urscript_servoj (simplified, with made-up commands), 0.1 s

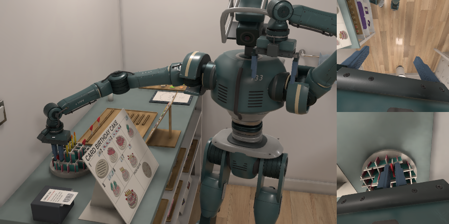R joints 64 70 -76 42 -89 77 -44, 408 -676 85, 0 -1 -100, 26 -97 1, 12. L joints 159 36 -113 97 -34 105 -123, 314 161 540, 0 0 -100, 0 100 0, 110. Torso joints 484. Base. Camera 1588 440 1001, -81 -41 -42, -45 89 -1
right: servoj([1.1196, 1.2255, -1.3187, 0.7394, -1.5517, 1.3429, -0.7672])
right: rq_move(226)
left: servoj([2.7798, 0.6220, -1.9771, 1.6897, -0.5954, 1.8404, -2.1407])
left: rq_move(0)
set_torso([0.484])
set_base([0.000, 0.000, 0.0000])

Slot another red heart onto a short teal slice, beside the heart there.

right: rq_move(214)
set_base([0.000, 0.000, -0.0001])
